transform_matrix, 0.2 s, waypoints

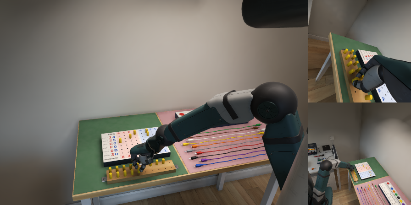R 394 430 49, 0 0 -100, 64 77 0, 1, tips 15 35 124, 16 59 125, 6 43 74. Camera -274 411 692, 89 -5 -45, -4 -100 3
matrix: -0.771 0.636 -0.001 0.394 0.636 0.771 0.000 0.430 0.001 -0.001 -1.000 0.049; gripper: 0.001; thumb: 0.015 0.035 0.124; index: 0.016 0.059 0.125; middle: 0.006 0.043 0.074

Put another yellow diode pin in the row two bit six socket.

matrix: -0.761 0.648 0.000 0.395 0.648 0.761 0.000 0.430 0.000 0.000 -1.000 0.067; gripper: 0.000; thumb: 0.016 0.048 0.119; index: 0.018 0.046 0.121; middle: 0.006 0.043 0.071
